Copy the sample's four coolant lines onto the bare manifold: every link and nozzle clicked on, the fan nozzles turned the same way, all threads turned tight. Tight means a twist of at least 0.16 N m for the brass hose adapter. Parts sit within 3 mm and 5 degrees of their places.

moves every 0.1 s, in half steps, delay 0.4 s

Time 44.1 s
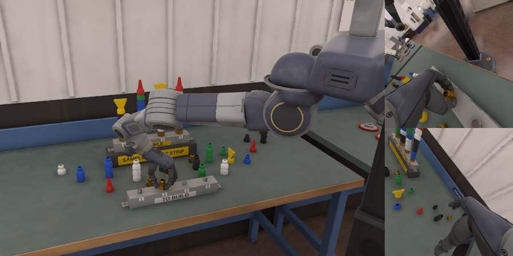C524 R596611595500600499426500568096t515488623i524605624m506606625r490540566l479539560e671602542 L474662501502600499401502513020t517471624i524438625m506435625r490457556l478459551e483575453

Lt497484495i499506498m500507498
Lt499495498i500502499m500503499
L503498505502496499500t500501500i500499500m500499500
Lt500502500i500498500m500498500
L503500505503492500500t500503500i499497500m500497500
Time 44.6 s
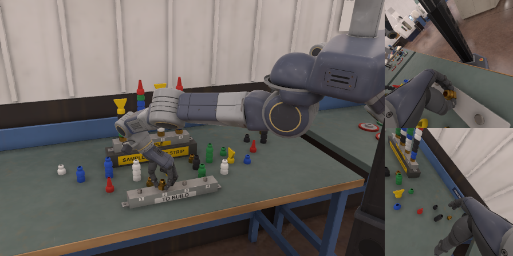C524 R596611595500600500426500568096t515488623i524605624m506606625r490540566l479539560e671602542 L474662501502600499402502518020t516471624i524437625m507435625r490457556l478459551e483575455

L503500505501482502500t499504500i499496500m500496500
L503498500501458502500t499508500i499490500m500493500r500502504l500500503
L500498497500430500500t499507500i499490499l500501503
L500498497502408499500t499504500i500493500r500502507l501502506
L500500497503394500500i500499500r500500504l501501504
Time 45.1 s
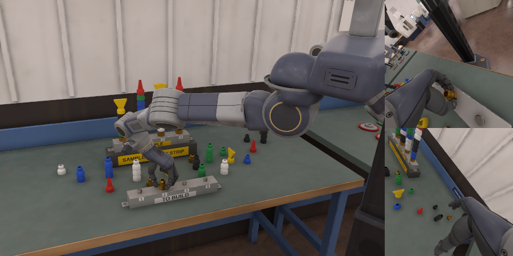C524 R596611595500600499426500568096t515488623i524605624m506606625r490540566l479539560e671602542 L475662502502600500401502513027t516475624i524434626m507432625r490457556l478459551e482575453

L498498497503388500500t500499500r500500502l500500503e486464393
L499498498502386499500r500500502l500500502
L500498500502388499500
L503498500503394500500r500500502
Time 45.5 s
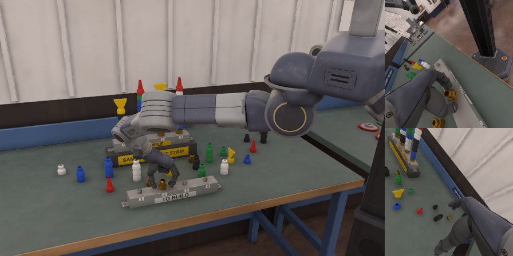C524 R596612595500600499426500568096t515488623i524605624m506606625r490540566l479539560e671602542 L475662502501600500409501458042t515482624i523424625m507426625r490459561l478460555e476570432

L502498499503418500500r500500502l500500501
L502498499503446500500
L500500500501460502500
L500500500500464500500r500501501l501500501
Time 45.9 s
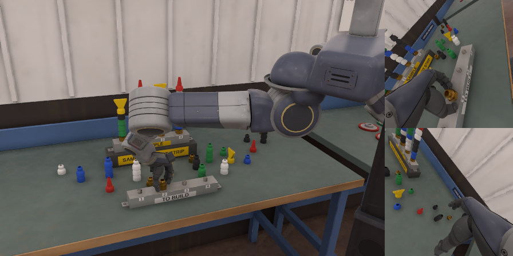C524 R596611594500600499426500568096t515488623i524605624m506606625r490540566l479539560e671601542 L475662502501600501473501404040t515481624i523426625m507426625r490459564l478460558e476558420

L500498500500464500500e506476540
L500498500501460502500
L500498500501440502500e505492535
L500498500500420500500e500516524
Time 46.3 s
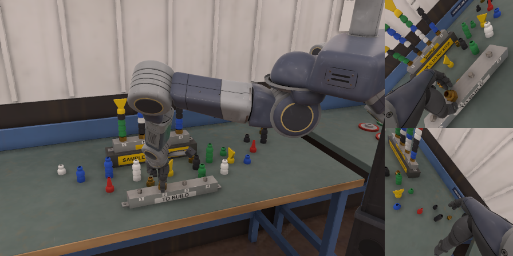C524 R596612595500600499426500568096t515488623i524605624m506606625r490540566l479539560e671601542 L475662502500600502515502401040t515481624i523426625m507426625r490459565l478460559e477549428

L500500497500406500500e491554501
L501502494500396500500e492578510
L500502493499398498500e499580523
L502500496499408498500e505574531
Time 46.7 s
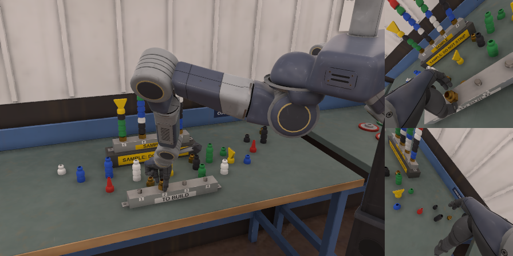C524 R596612595500600499426500568096t515488623i524605624m506606625r490540566l479539560e671602542 L474661503499600503553503415040t515481624i523426625m507426625r490460566l479460560e477549434

L500498497500432500500
L502500499501468502500
L499500498501492502500
hold
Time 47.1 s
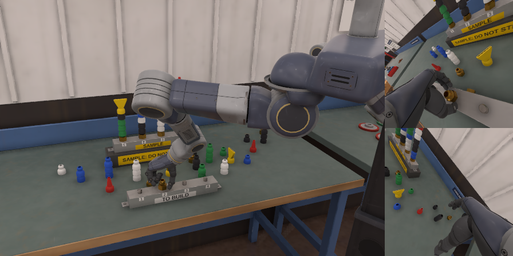C524 R596611595500600499426500568096t515488623i524605624m506606625r490540566l479539560e671601542 L474662502499600500596501473040t515481624i523426625m507426625r490460566l479460560e477565437

L499498498500500500500
hold
hold
L500500497500492500500t500495500i500505500m500505500
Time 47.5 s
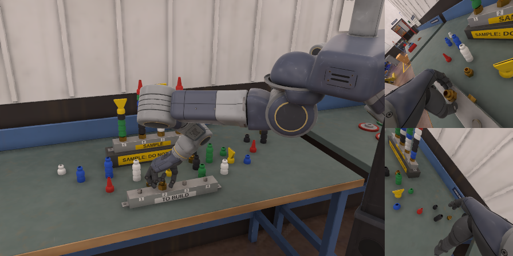C524 R596612595500600499426500568096t515488623i524605624m506606625r490540566l479539560e671601542 L475662502498600500600502496040t515481624i523426625m507426625r490460566l479460560e477568440

L500500497500486500500
L500498497500490500500i500505500
L500498497t500496500i500505500m500505500
Li500505500m500505500
